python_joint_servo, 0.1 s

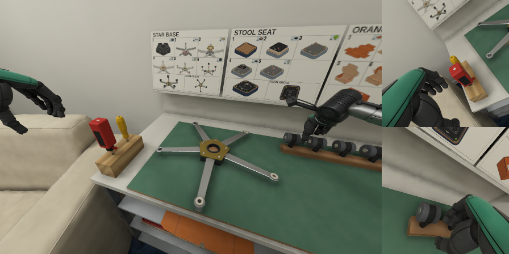R joints 109 71 -94 94 54 -75 69, 606 -462 118, 6 -6 -100, 74 -66 8, 17, tips 15 25 124, 15 69 126, 6 44 74, -10 40 66, -22 39 60. L joints 134 88 -88 112 96 -85 15, 461 364 283, -1 -1 -100, -98 20 1, 62, tips 15 -8 124, 21 -85 126, 4 -85 125, -12 -86 122, -27 -88 109. Torso joints 172. Base. Head 0 20. Camera 192 0 435, 84 0 -54, 0 -100 0
right.servo_j([1.899, 1.245, -1.643, 1.633, 0.937, -1.304, 1.199])
right.gripper.move(0.017)
right.move_thumb(0.015, 0.025, 0.124)
right.move_index(0.015, 0.069, 0.126)
right.move_middle(0.006, 0.044, 0.074)
right.move_ring(-0.010, 0.040, 0.066)
right.move_little(-0.022, 0.039, 0.060)
left.servo_j([2.344, 1.531, -1.530, 1.963, 1.670, -1.489, 0.268])
left.gripper.move(0.062)
left.move_thumb(0.015, -0.008, 0.124)
left.move_index(0.021, -0.085, 0.126)
left.move_middle(0.004, -0.085, 0.125)
left.move_ring(-0.012, -0.086, 0.122)
left.move_little(-0.027, -0.088, 0.109)
torso.move(0.172)
base.move(0.000, 0.000, 0.000)
head.move(0.001, 0.352)

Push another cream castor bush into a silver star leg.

right.servo_j([1.893, 1.370, -1.626, 1.698, 0.925, -1.344, 1.214])
right.move_middle(0.006, 0.043, 0.074)
right.move_little(-0.021, 0.039, 0.060)
left.servo_j([2.344, 1.531, -1.530, 1.964, 1.669, -1.489, 0.268])
left.move_little(-0.027, -0.087, 0.109)
